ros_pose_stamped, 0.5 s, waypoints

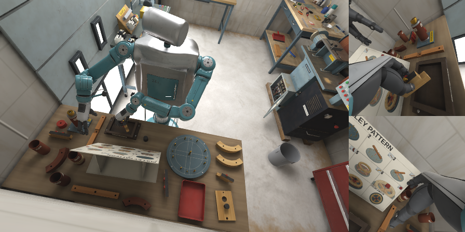R 472 -314 1114, 0 0 -100, 100 0 0, 96, tips 15 -12 123, 21 106 124, 4 106 125. L 360 -193 988, 0 0 -100, -65 76 0, 17, tips 16 -32 124, 21 -66 126, 4 -62 125. Base. Camera 827 110 1877, -55 1 -83, -16 98 11
right_pose: {position: {x: 0.4725, y: -0.3136, z: 1.1140}, orientation: {x: 0.707, y: 0.707, z: 0.000, w: 0.000}}
right_gripper: {position: 0.0960}
right_thumb: {thumb_x: 0.0150, thumb_y: -0.0120, thumb_z: 0.1231}
right_index: {index_x: 0.0212, index_y: 0.1056, index_z: 0.1243}
right_middle: {middle_x: 0.0040, middle_y: 0.1063, middle_z: 0.1253}
left_pose: {position: {x: 0.3597, y: -0.1930, z: 0.9876}, orientation: {x: -0.344, y: 0.939, z: -0.002, w: 0.000}}
left_gripper: {position: 0.0165}
left_thumb: {thumb_x: 0.0155, thumb_y: -0.0322, thumb_z: 0.1240}
left_index: {index_x: 0.0213, index_y: -0.0656, index_z: 0.1255}
left_middle: {middle_x: 0.0043, middle_y: -0.0619, middle_z: 0.1248}
base: {forward: 0.0000, left: 0.0000, turn_left: 0.000}

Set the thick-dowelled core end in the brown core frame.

right_pose: {position: {x: 0.4724, y: -0.3135, z: 1.1140}, orientation: {x: 0.707, y: 0.707, z: 0.000, w: 0.001}}
left_pose: {position: {x: 0.3461, y: -0.1621, z: 0.9937}, orientation: {x: -0.077, y: 0.996, z: -0.041, w: 0.030}}
left_gripper: {position: 0.0019}
left_thumb: {thumb_x: 0.0175, thumb_y: -0.0442, thumb_z: 0.1210}
left_index: {index_x: 0.0206, index_y: -0.0560, index_z: 0.1230}
left_middle: {middle_x: 0.0047, middle_y: -0.0580, middle_z: 0.1234}
base: {forward: -0.0001, left: 0.0002, turn_left: 0.000}
